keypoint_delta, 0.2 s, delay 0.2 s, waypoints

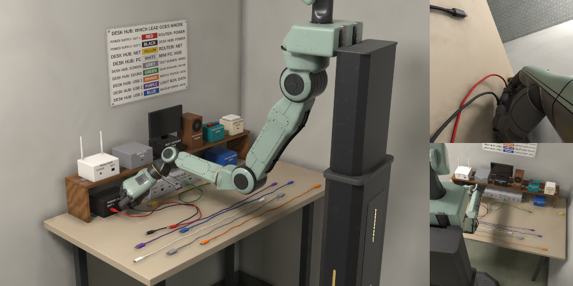R -333 956 2087, -43 83 34, -70 -7 -72, 0, tips 24 44 128, 25 69 131, 8 55 74, -14 52 66. Base. Camera 1760, 0 32 95, 100 0 0

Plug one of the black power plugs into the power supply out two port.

R495499504500500501500500502t502510495i501491495m500500501r500499501 B500500500
